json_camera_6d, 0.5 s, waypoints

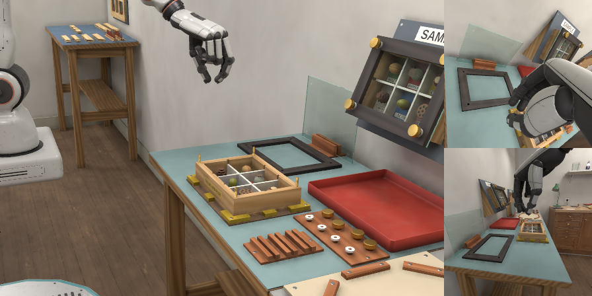R -25 -201 1536, 12 95 29, 95 -2 -33, 13, tips 22 49 177, 33 84 178, 9 84 178, -14 57 94, -30 56 85. Base. Camera 555, 1 -94 -33
{"arm": {"position": [-0.025, -0.201, 1.536], "rotation": [0.304, -0.310, 0.901, 0.945, -0.022, -0.326], "gripper": 0.013, "thumb": [0.022, 0.049, 0.177], "index": [0.033, 0.084, 0.178], "middle": [0.009, 0.084, 0.178], "ring": [-0.014, 0.057, 0.094], "little": [-0.030, 0.056, 0.085]}, "base": [0.000, 0.000, 0.000]}

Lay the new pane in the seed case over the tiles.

{"arm": {"position": [0.138, -0.279, 1.495], "rotation": [0.164, -0.358, 0.919, 0.847, -0.426, -0.317], "gripper": 0.013, "thumb": [0.022, 0.049, 0.177], "index": [0.033, 0.084, 0.178], "middle": [0.009, 0.085, 0.178], "ring": [-0.014, 0.057, 0.094], "little": [-0.029, 0.055, 0.084]}, "base": [0.000, 0.000, 0.000]}
